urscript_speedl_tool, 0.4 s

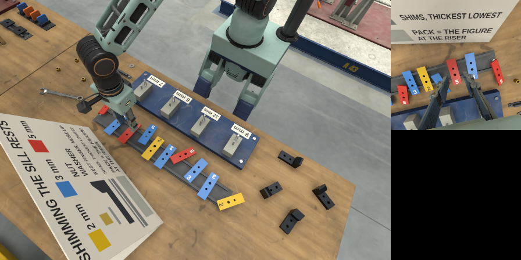R -180 619 345, 1 100 0, -84 0 55, 42. Base. Camera 689, 7 88 47, 100 -8 0

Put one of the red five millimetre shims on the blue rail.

speedl(in_tool([0.017, -0.010, 0.030, 0.00, 0.00, 0.00]), a=5)
rq_move(177)
set_base([0.000, 0.000, 0.000])
